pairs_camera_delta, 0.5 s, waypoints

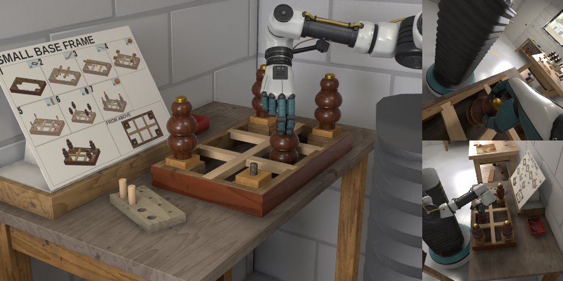R 169 -35 1418, 1 94 34, -7 34 -94, 38, tips 15 19 124, 24 72 125, 6 72 125, -10 43 56, -22 41 51. Base. Camera 566, -1 -94 -34

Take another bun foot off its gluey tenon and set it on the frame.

position x=+0 y=-1 z=+0 grip=+23 thumb thumb_x=+0 thumb_y=-11 thumb_z=+0 index index_x=-1 index_y=+12 index_z=+0 middle middle_x=+0 middle_y=+12 middle_z=+0 ring ring_x=+0 ring_y=-2 ring_z=+6 little little_x=+0 little_y=-2 little_z=+4 | base forward=+0 left=+0 turn_left=+0.0
